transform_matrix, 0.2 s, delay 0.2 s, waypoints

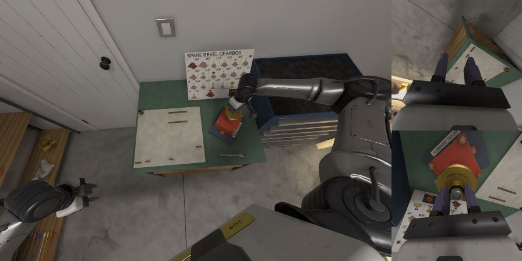R 431 -382 1033, 0 0 -100, -12 99 0, 33. L 360 330 1098, 0 0 -100, 100 -4 0, 36. Base. Head -28 68. Camera 210 -27 1628, 33 -18 -93, -47 -88 0
right matrix: -0.993 -0.116 -0.003 0.431 -0.116 0.993 0.001 -0.382 0.003 0.001 -1.000 1.033; gripper: 0.033
left matrix: 0.045 0.999 -0.001 0.360 0.999 -0.045 -0.002 0.330 -0.002 -0.001 -1.000 1.098; gripper: 0.036
base: 0.000 0.000 0.000
head: -0.495 1.188

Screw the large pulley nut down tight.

right matrix: -0.994 -0.107 -0.003 0.431 -0.107 0.994 0.001 -0.382 0.003 0.001 -1.000 1.033; gripper: 0.013
left matrix: 0.047 0.999 -0.005 0.360 0.999 -0.047 -0.003 0.330 -0.003 -0.005 -1.000 1.098
head: -0.492 1.188
